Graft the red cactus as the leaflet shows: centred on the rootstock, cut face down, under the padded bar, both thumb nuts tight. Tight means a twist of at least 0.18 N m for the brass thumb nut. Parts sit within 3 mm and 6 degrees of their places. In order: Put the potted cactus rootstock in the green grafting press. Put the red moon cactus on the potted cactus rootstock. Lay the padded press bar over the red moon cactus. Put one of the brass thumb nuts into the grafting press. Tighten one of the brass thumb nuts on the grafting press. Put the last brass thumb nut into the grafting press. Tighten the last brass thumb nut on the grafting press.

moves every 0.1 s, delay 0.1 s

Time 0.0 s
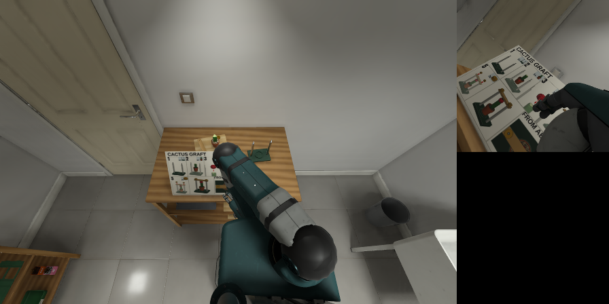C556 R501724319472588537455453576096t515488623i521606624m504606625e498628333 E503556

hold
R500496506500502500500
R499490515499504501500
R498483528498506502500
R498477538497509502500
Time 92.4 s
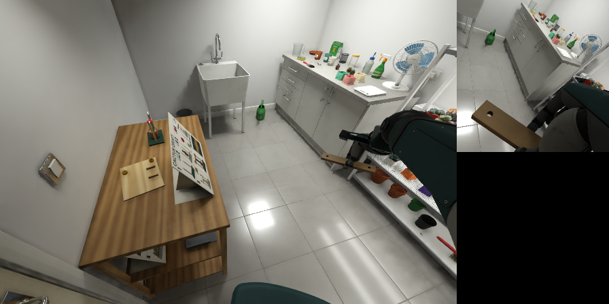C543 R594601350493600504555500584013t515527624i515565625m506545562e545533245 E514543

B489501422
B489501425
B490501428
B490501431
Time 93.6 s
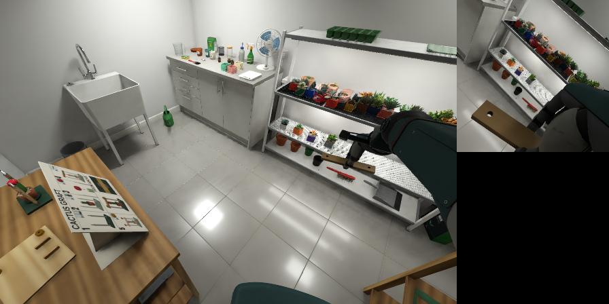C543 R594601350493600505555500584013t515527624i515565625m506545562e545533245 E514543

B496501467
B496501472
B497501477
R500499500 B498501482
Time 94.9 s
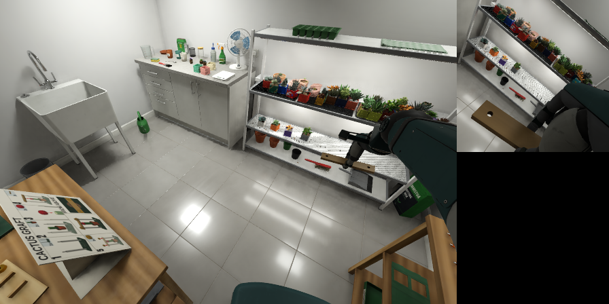C543 R594601351493600505554500584013t515527624i515565625m506545562e545533244 E514543

B517500515
B525500520
B532501525
R500500501t501511497 B538501531
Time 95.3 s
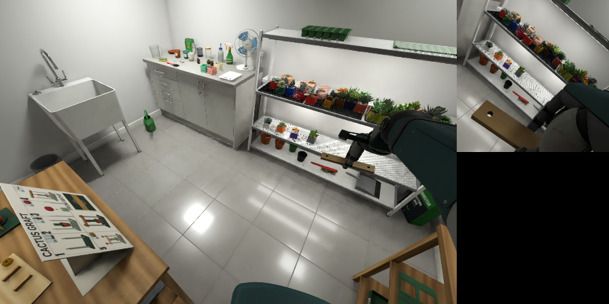C543 R594601351493600505554500584013t515527624i515565625m506545562e545533245 E514543

R499500501 B544501537
B549501543
B555502550
B560503555
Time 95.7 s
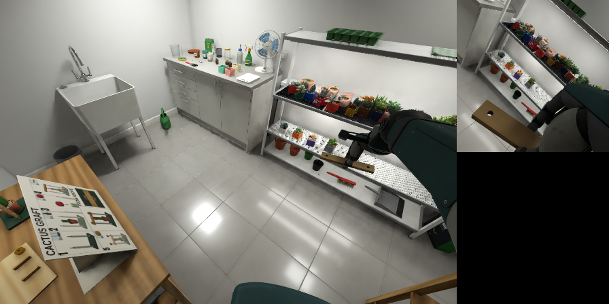C543 R593601351493600505554500584013t515528624i515566625m506545562e545533244 E514543

B565503560
B568503563
R499500501500500500500 B571504566
B573505570
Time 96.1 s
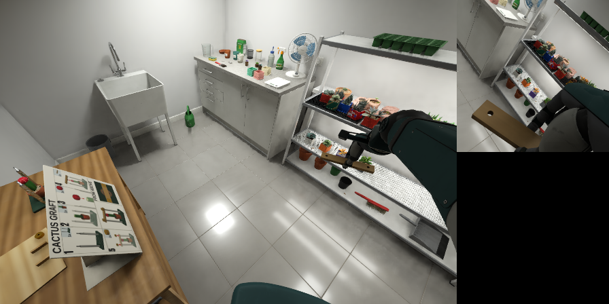C543 R593601351493600505554500584013t515528624i515566625m506545562e545533244 E514543

B575505571
B576505571
B577505571
B576505571
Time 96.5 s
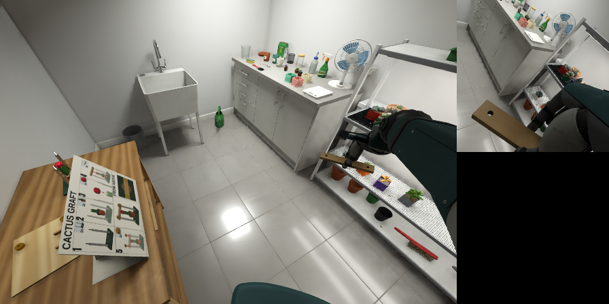C543 R593601351493600505554500584013t515528624i515566625m506545562e545533244 E514543

B575505570
B573505568
B571505566
B568504563
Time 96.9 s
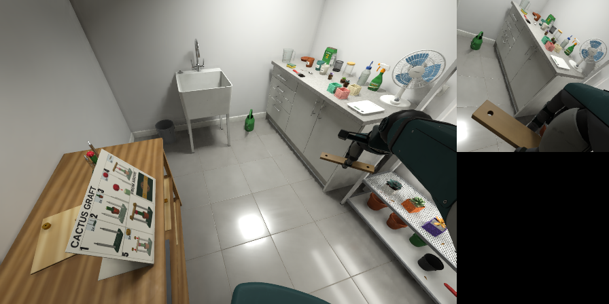C543 R593601351493600505554500584013t515528624i515566625m506545562e546533248 E514543

B564504558
B560503554
B555503550
B549503545
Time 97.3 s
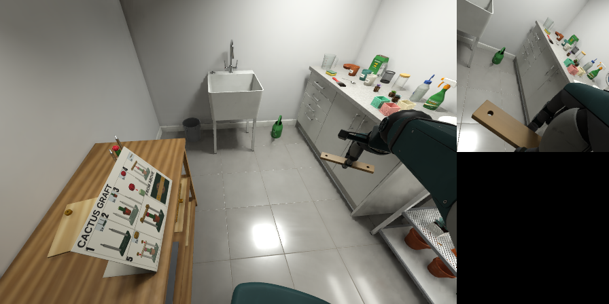C543 R593601351493600505554500584013t515528624i515566625m506545562e545533244 E514543

R500500499 B543502540
B537502532
B531501526
B524501519
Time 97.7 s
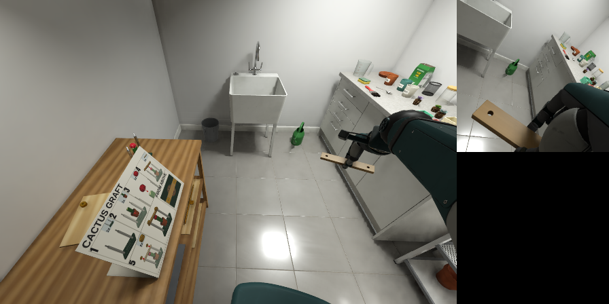C543 R593601350493600505554500584013t515528624i515566625m506545562e545533244 E514543

R500499499 B516501512
B509501507
B504501503
B505501502
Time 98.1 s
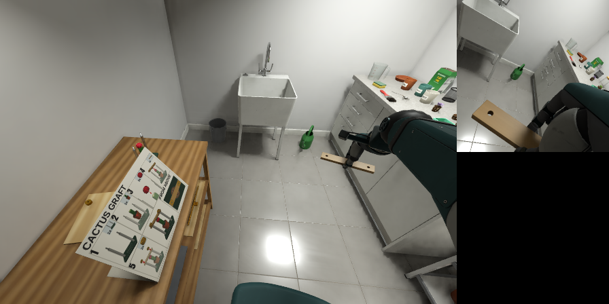C543 R593601350493600504554500584013t515528624i515566625m506545562e545533244 E514543

R500500500 B511501503
B519501503
B525501500
B531500498
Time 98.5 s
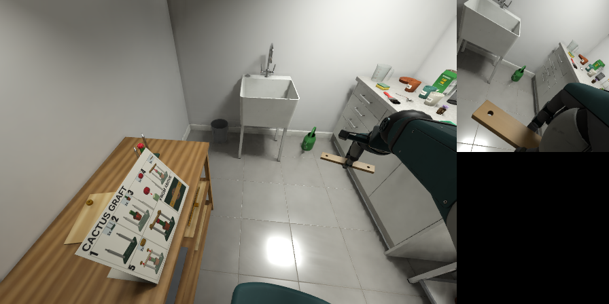C543 R593601351493600505554500584013t515528624i515566625m506545562e545533245 E514543

B538500497
B544500498
B550500499
B555499499
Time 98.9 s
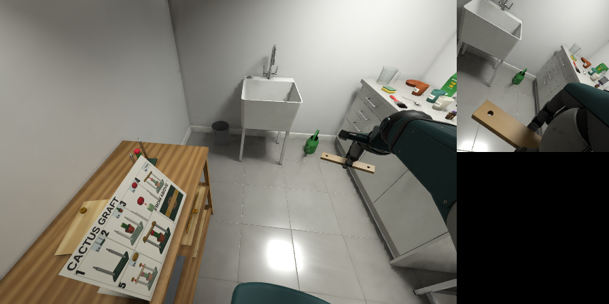C543 R593601351493600505554500584013t515528624i515566625m506545562e545533244 E514543

B559499500
B563499503
B567499505
B571499505
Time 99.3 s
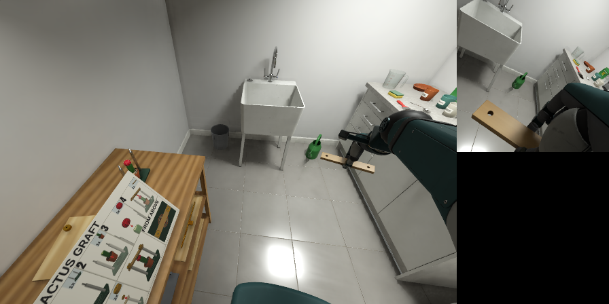C543 R593601351493600505554500584013t515528624i515566625m506545562e546533248 E514543

B573499507
B575500508
B576500509
B578500509
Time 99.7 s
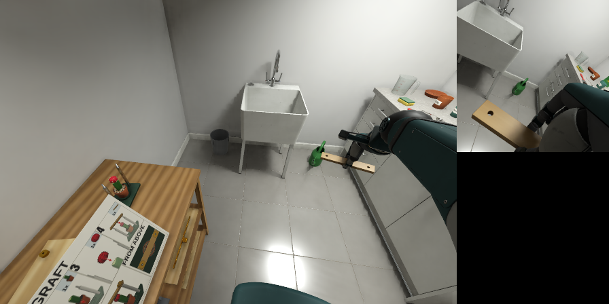C543 R593601351493600505554500584013t515528624i515566625m506545562e545533244 E514543

B578500509
B577500509
B576500509
B575500509
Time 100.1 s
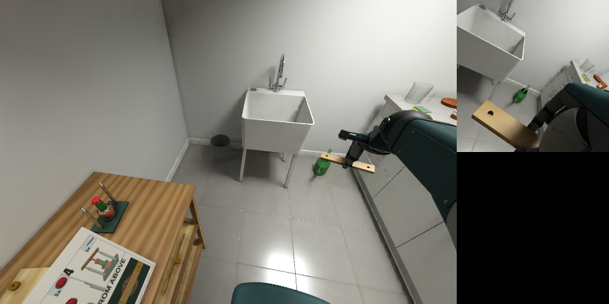C543 R593601351493600505554500584013t515528624i515566625m506545562e546533248 E514543

B573500509
B570500508
B566500508
B562500508
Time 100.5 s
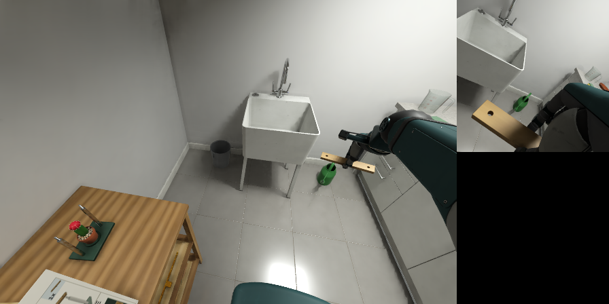C543 R593601350493600505554500584013t515528624i515566625m506545562e545533244 E514543

B558500507
B553500506
B548500506
B542500506
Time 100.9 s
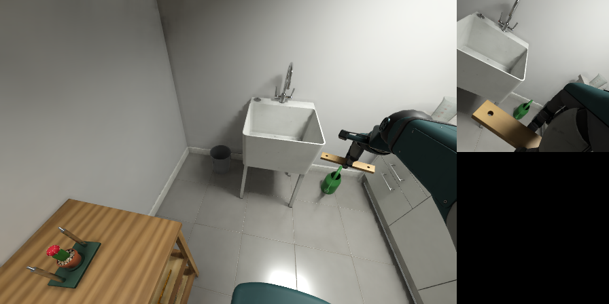C543 R593601350493600505554500584013t515528624i515566625m506545562e545533244 E514543

B536500505
B530500503
B524500502
B517500502
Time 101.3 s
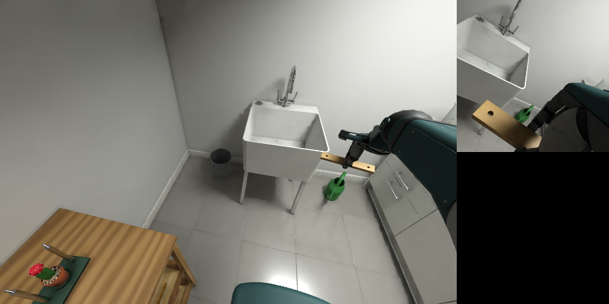C543 R593601351493600505554500584013t515528624i515566625m506545562e545533244 E514543

B510500501
hold
hold
hold
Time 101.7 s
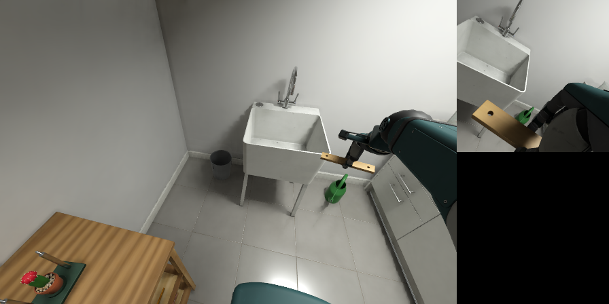C543 R593601351493600505554500584013t515528624i515566625m506545562e545533244 E514543

hold
hold
B500500501
B502500505
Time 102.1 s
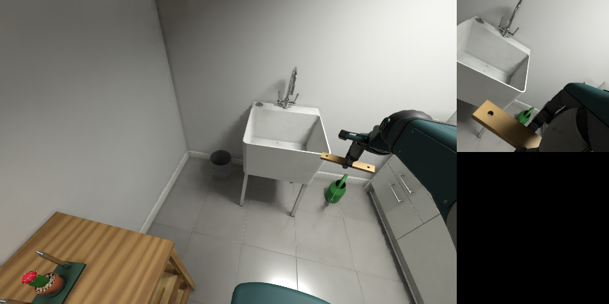C543 R593601351493600505554500584013t515528624i515566625m506545562e545533244 E514543

B504500512
B506500520
B509500528
B511500535
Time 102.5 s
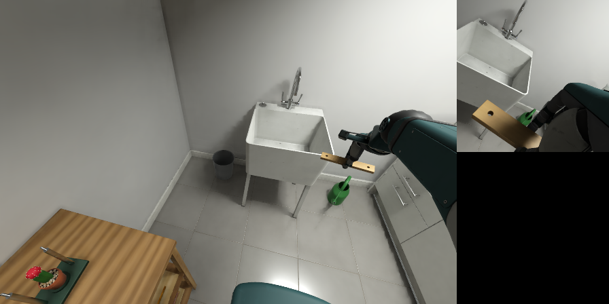C543 R593601351493600505554500584013t515528624i515566625m506545562e545533244 E514543

R500500501 B514501543
R499500501 B516501550
B518501555
B520501560
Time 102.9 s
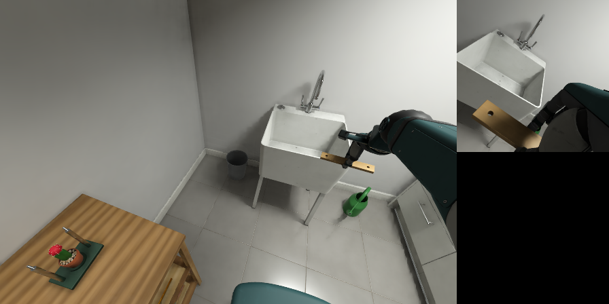C543 R593601351493600505554500584013t515528624i515566625m506545562e545533244 E514543

B522501567
B523502572
B524502576
R499500500 B526502579
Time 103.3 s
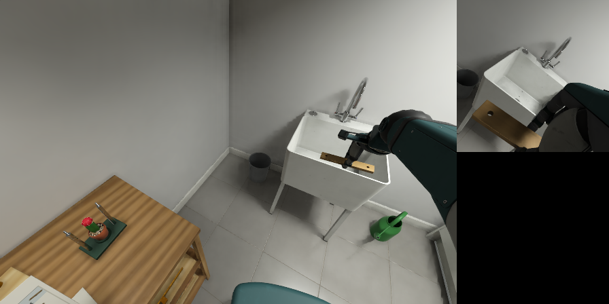C543 R593601351493600505554500584013t515528624i515566625m506545562e545533244 E514543

B527502582
B528502585
B528502587
B529503588
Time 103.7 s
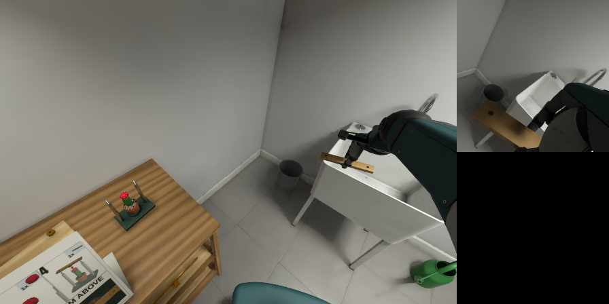C543 R593601351493600505554500584013t515528624i515566625m506545562e545533244 E514543

B529503589
B529503587
B528503586
B528503585
